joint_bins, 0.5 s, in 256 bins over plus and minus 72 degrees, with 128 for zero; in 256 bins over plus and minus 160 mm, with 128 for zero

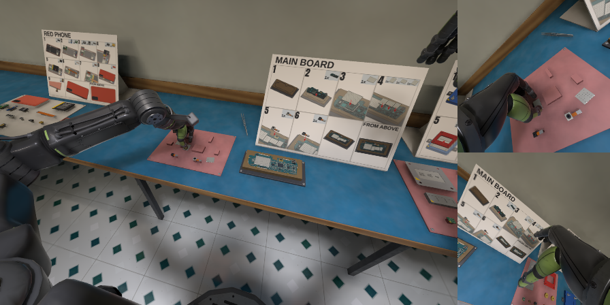R joints 113 43 -67 81 -102 101 -144, 533 -253 326, 0 0 -100, 100 0 0, 96, tips 15 -12 123, 21 106 124, 4 106 125, -13 107 122, -28 104 102. L joints 72 64 -68 110 58 -70 45, 521 292 26, 1 0 -100, -100 2 -1, 9, tips 15 -29 124, 15 -64 125, 7 -44 75, -10 -40 66, -21 -39 60. Torso joints 230. Base. Head 16 44. Camera 101 23 442, 69 20 -70, 27 -96 0

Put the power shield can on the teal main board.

128 128 128 128 128 128 128 255 128 128 128 128 128 128 128 128 128 128 128 128 128 128 128 129 128 128 128 128 127 129 24 128 128 128 128 128 128 128 128 128 128 128 128 128 128 128 128 128 128 128 128 128
